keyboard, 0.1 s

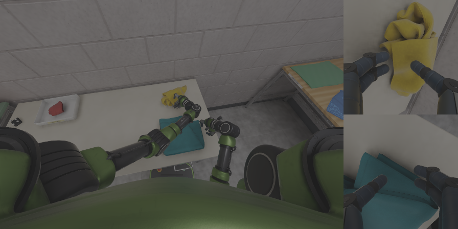R 234 751 286, -2 99 16, 66 13 -74, 43, tips 0 -30 145, 12 29 147, -12 29 147. L 33 779 543, -40 73 55, -42 -68 60, 33, tips 0 24 143, 12 -26 145, -12 -26 145. Base. Head 0 62. Camera 1645, 0 88 47, 100 0 0

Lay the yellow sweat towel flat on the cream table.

R> x1 L> f1 z17
